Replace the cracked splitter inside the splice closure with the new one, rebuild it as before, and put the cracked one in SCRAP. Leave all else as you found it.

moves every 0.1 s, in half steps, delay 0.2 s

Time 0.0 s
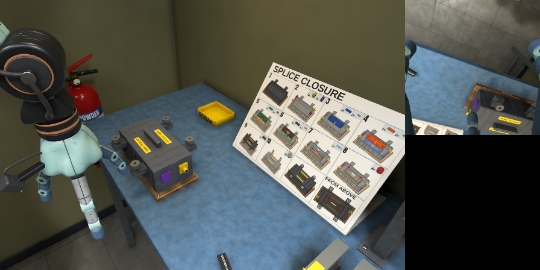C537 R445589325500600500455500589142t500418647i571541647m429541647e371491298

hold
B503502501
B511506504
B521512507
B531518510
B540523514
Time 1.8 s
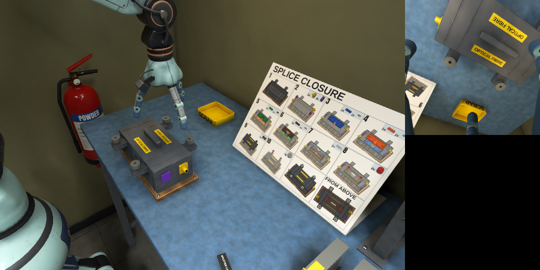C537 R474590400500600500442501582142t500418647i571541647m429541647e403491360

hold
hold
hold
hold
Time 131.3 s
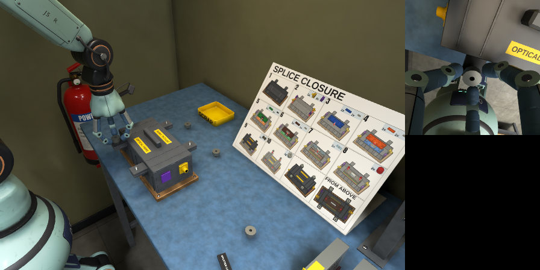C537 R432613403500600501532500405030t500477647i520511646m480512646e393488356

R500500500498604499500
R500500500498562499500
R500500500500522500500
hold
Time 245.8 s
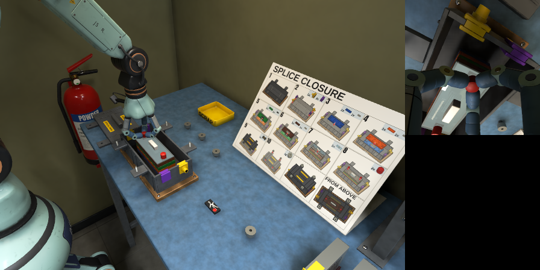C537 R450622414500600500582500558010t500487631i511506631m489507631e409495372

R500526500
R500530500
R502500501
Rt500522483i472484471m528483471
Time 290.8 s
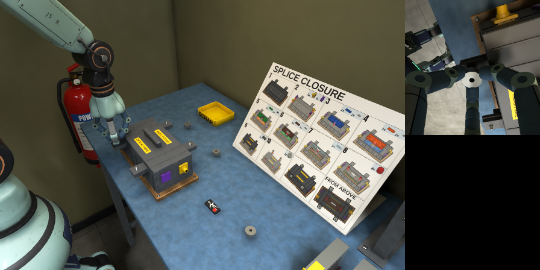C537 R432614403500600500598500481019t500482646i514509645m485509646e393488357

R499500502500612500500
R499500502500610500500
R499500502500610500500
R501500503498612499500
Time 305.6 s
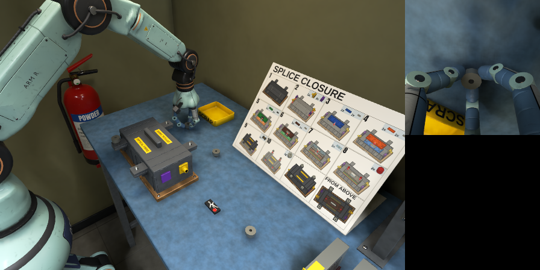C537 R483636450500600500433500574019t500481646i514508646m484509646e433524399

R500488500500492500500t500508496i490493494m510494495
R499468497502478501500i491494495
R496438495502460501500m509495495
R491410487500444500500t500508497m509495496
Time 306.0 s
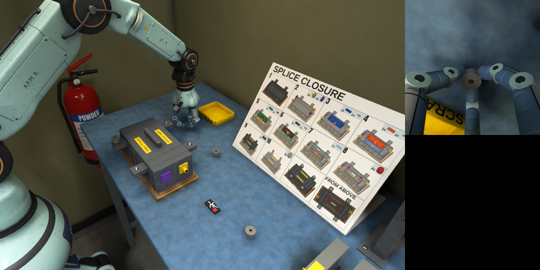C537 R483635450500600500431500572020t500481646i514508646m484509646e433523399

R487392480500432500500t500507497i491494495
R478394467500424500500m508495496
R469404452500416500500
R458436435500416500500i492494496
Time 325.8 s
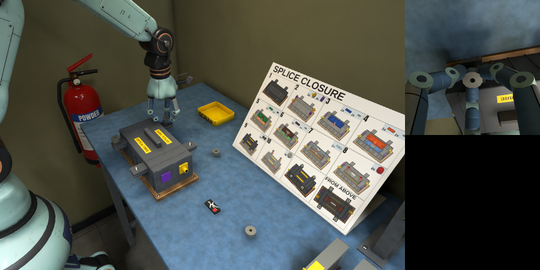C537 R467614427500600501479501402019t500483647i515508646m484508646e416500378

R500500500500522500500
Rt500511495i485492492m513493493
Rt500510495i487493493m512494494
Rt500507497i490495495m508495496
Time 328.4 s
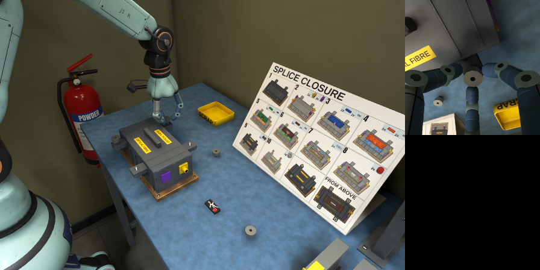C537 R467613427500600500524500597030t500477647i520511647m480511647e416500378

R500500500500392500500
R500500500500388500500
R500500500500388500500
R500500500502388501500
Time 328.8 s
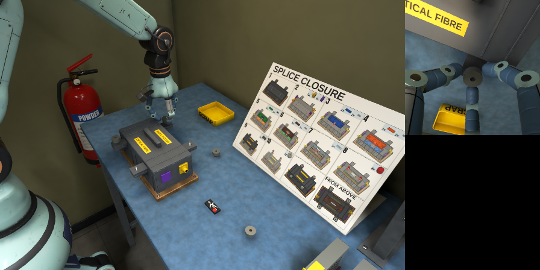C537 R467613427500600500444500583030t500477647i520511647m480511647e416500378

R500500500502390501500
R500500500501392498500
R500500500501388498500
R500500500500396500500
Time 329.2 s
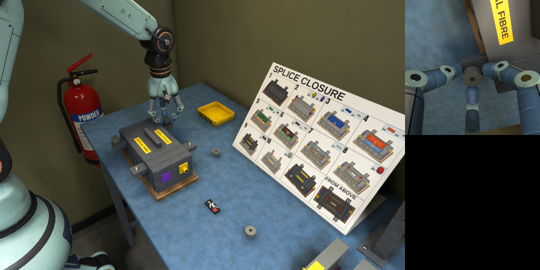C537 R467613427499600500401499514030t500477647i520511647m480511647e416500378

R500500500500438500500
hold
hold
R500500500500500500500
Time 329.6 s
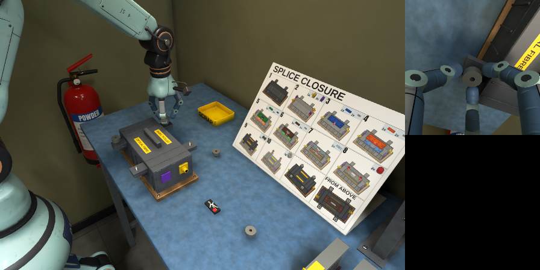C537 R467613427500600500414500449030t500477647i520511647m480511647e416500378

hold
Rt500505500i495498500m505498500
R500502500
R500504500t500505500i495497500m505497500
Rt500501500i499499500m501499500
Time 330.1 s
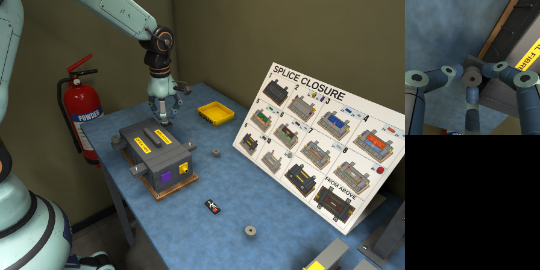C537 R467613427500600500416500446025t500479647i518510647m482510647e416500378

R500502500500508500500t500505497i493496496m507496496
R500502500500546500500t500510495i486492492m514492492
R500502500500588500500t500514493i482490489m518489489
R500500500500606500500
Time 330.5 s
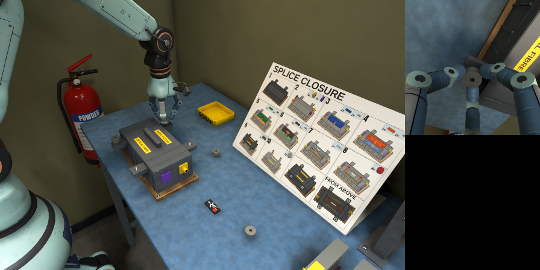C537 R467613427500600500412500452021t500482646i516509647m485510647e416500378

R500500500500610500500m516489490
R500500500500610500500
R500500500499610502500
R500500500499610502500
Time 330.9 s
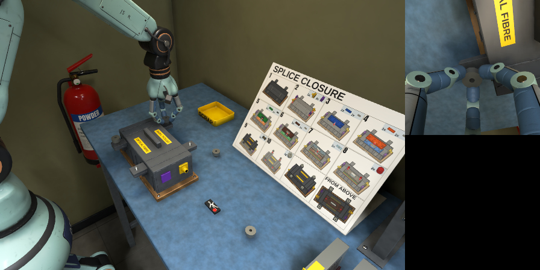C537 R467614427500600500402500520019t500482646i515508646m485509646e416500378

R501500498498610499500
R501500498498610499500
R501500498500610500500
R501500498500610500500
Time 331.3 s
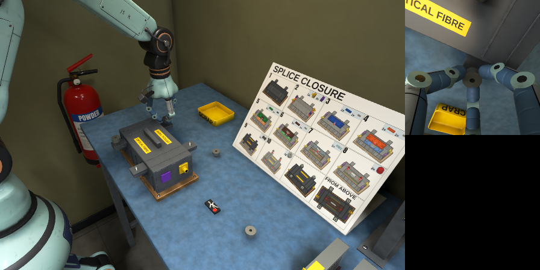C537 R467614427500600500458500591019t500483646i515509646m485510646e416500378

R501500498500612500500
R501500498499612502500
R501500498499612502500i482492491m515487491
R501500498500608500500
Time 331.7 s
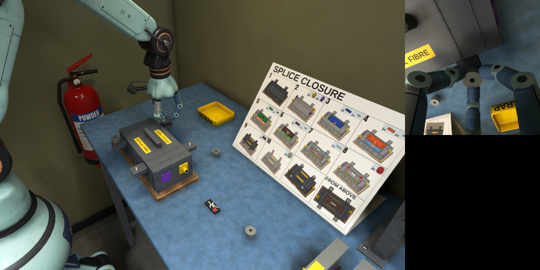C537 R467614427500600500530500596019t500483646i516509646m486510646e416500378

R499500497500610500500
R499500497500610500500
R500500500500610500500
R498500499500610500500
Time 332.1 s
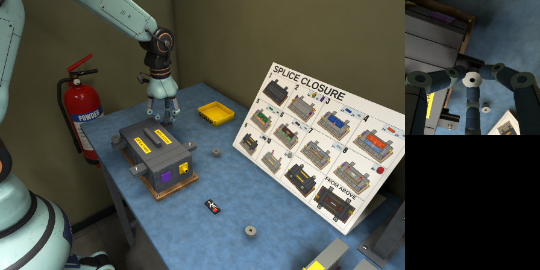C537 R467614427500600500595500532019t500482646i515509646m486509646e416500378

R499500497500610500500
R498500499499612502500
R498500499499612502500
R500500500500610500500
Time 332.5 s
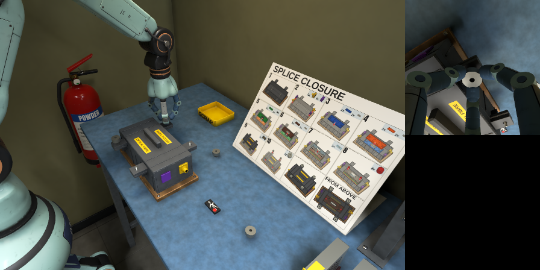C537 R467614427500600500592500460019t500482646i515509646m485509646e416500378

R498500499500610500500
R498500499500610500500
R500500500499612502500
R500500500499610502500
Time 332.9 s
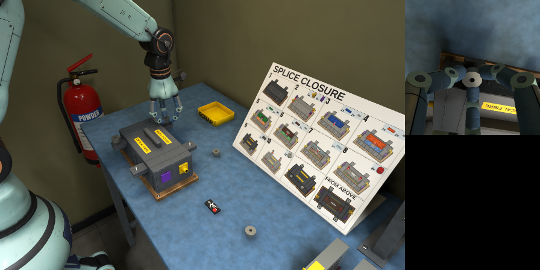C537 R467614427500600501521501402019t500482646i515509646m485509646e416500378

R500500500498602499500
R500500500498564499500
R500500500500524500500
Rt500510495i486493492m513490491
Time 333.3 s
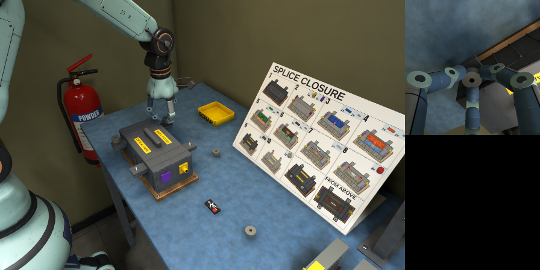C537 R467614427500600500453500412019t500482646i515509646m485509646e416500378

Rt500508496i488494494m511491493
Rt500506498i491495496m508493496
R499498502t500503499i497498499m503498499
R499494502500492500500t500499500i501501500m500501500
R500496500500452500500t500497500i502502500m498502500
R500496500500410500500i502501499m498501499
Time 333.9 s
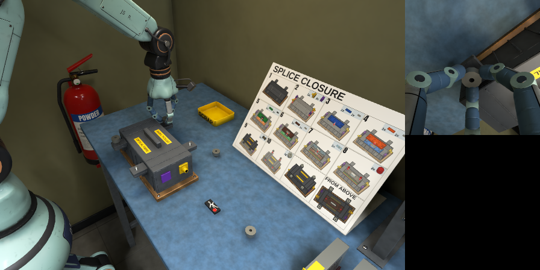C537 R467614427500600500444500417020t500481646i515509646m484509646e416500378

R500498500500390500500m498501500
R500500500500388500500
R500502500502386501500i501501500m498501500
R500500500502388501500i501501501
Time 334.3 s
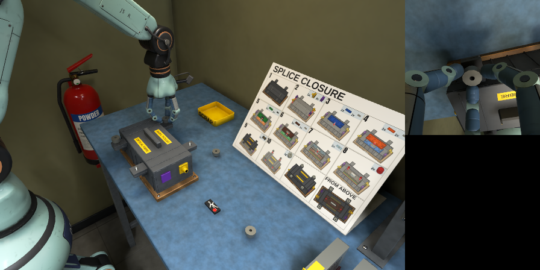C537 R467613427500600500497500400026t500478646i518511646m482510646e416500378

R500500500501386498500t500499500i501501501
R500500500501386498500
R500500500500386500500i501500500
R500500500500388500500
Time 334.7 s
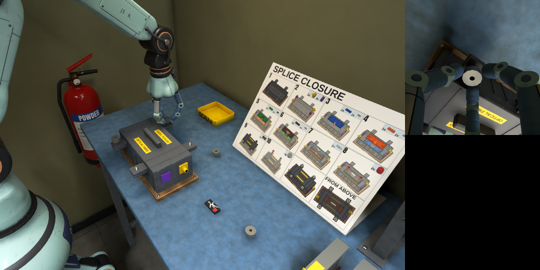C537 R467613427500600500574500433029t500478646i519512647m480511646e416500378

R500500500500388500500
R500500500500388500500
R500500500500388500500
R500500500500386500500
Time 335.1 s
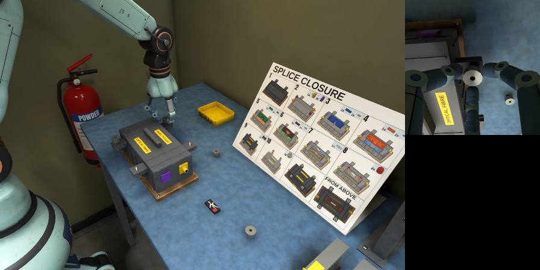C537 R467613427500600500599500513030t500477646i520512647m480512646e416500378

R500500500500386500500
R500500500500386500500
R500500500500388500500
R500500500500388500500
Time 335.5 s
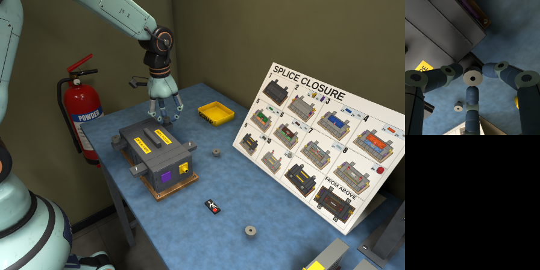C537 R467613427500600500555500584030t500477646i520512647m480512646e416500378

R500500500500388500500
R500500500500386500500
R500500500500386500500
R500500500500386500500
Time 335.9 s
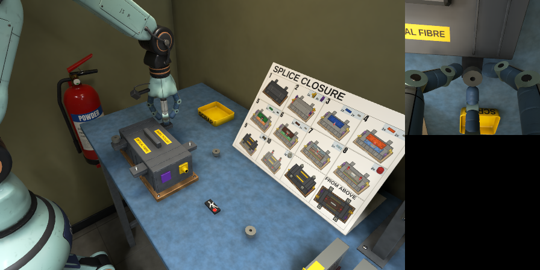C537 R467613427500600500473500596030t500477646i520512647m480512646e416500378

R500500500500388500500
R500500500500386500500
R500502500500388500500
R500504500502396501500
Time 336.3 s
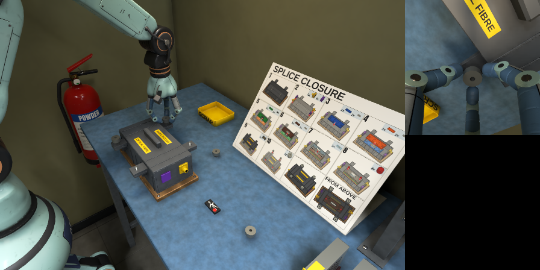C537 R467613427500600500409500542030t500477646i520512647m480512646e416500378

R500502500502434501500
R500500500501476498500
hold
hold
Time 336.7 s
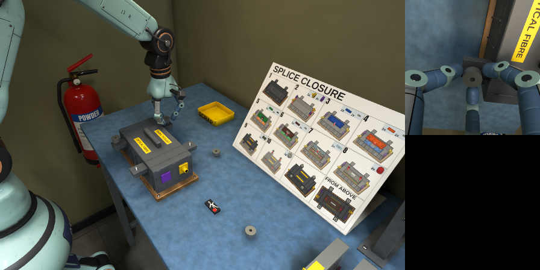C537 R467613427499600500404499473030t500477646i520512647m480512646e416500378

Rt500504500i496497500m504498500
hold
Rt500504500i495497500m504498500
Rt500499500i495498500m504498500
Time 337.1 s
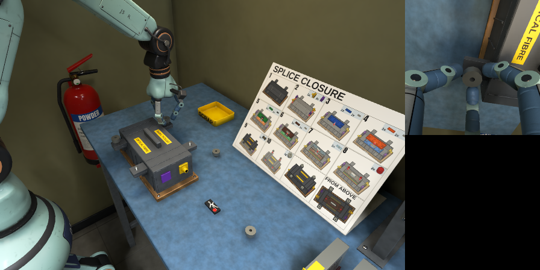C537 R467613427500600500404500471029t500478646i520511647m480511646e416500378

Rt500501500i498499499m501499500
Rt500506498i492496496m507496497
Rt500512495i486492491m513492492
Rt500514493i481490489m518490489
R500500500500508500500t500511495i485492492m514492492
R500500500500544500500t500508496i488494494m511493494
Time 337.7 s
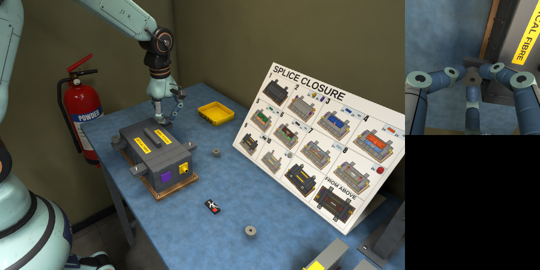C537 R467613427500600500404500471019t500482646i516508646m485509646e416500378

R500500500499584502500i487494494
R500500500499602502500i487495494
R500500500500604500500t500510496i485494493m513492493
R500500500500604500500t500511495i483493491m515491492
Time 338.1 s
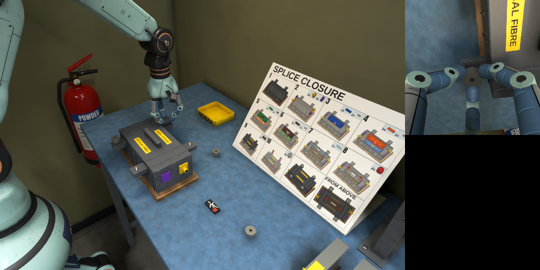C537 R467614427500600500401500514020t500482646i516508646m485509646e416500378

R500500500500606500500t500512494i482492490m516490490
R500500500497606501500
R500500500499604502500
R500500500500604500500
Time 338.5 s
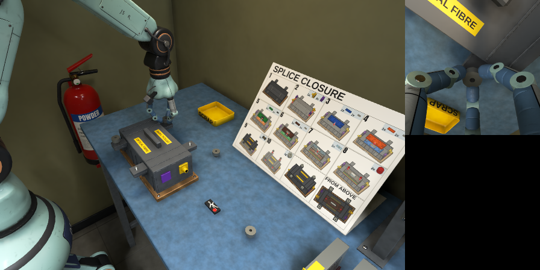C537 R467614427500600501433500574019t500482646i515508646m485509646e416500378

R500500500500606500500
R500500500500606500500
R501500498500606500500
R501500498499604502500
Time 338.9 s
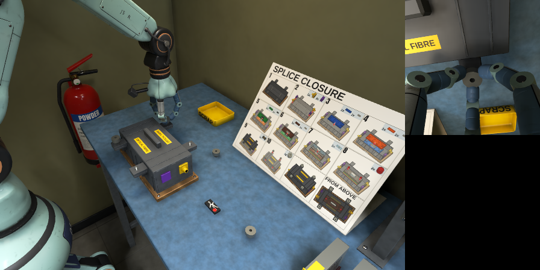C537 R467614427500600500507500600019t500483645i515508646m485509646e416500378

R501500498499604502500
R501500498500606500500i481493490
R500500500500604500500
R500500500500606500500i480496491m514488492
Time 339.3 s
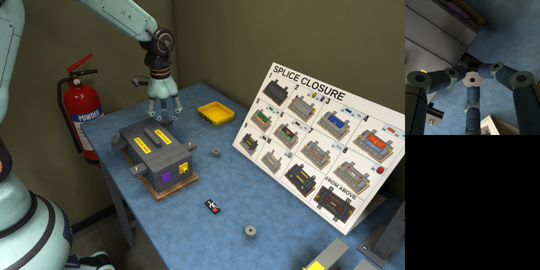C537 R467614427500600500576500565019t500483645i516507646m486510645e416500378

R500500500499606502500
R500500500499606502500i478498491m512485492
R500500500500482500500i478498490m510483492
R500500500501436498500t500513494m508482492
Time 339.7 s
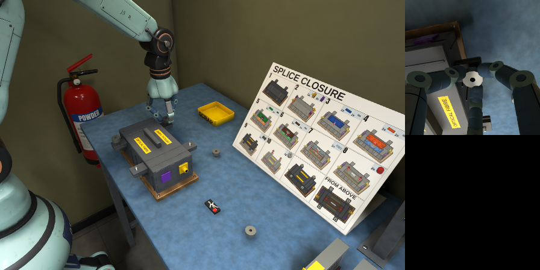C537 R467614427499600500598501481019t500482645i517506646m489513645e416500378

hold
Ri483493491m512485491
hold
Rt500510496i488494494m511490494
Rt500503499i496498498m503496498
R498500499t500499500i501501500m499500500
